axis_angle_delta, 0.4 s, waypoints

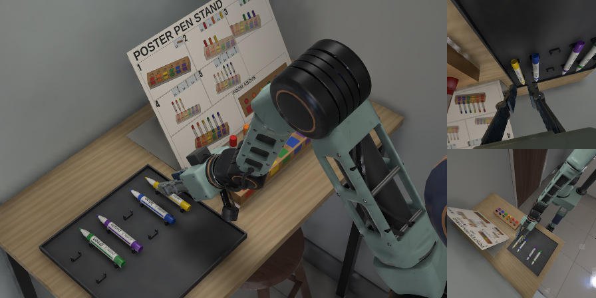R 582 -31 69, 71 0 -70, 0 100 0, 28. Camera -75 555 1067, 46 -52 -72, -75 -67 0

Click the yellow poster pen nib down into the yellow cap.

position: 0.0 0.0 -3.6
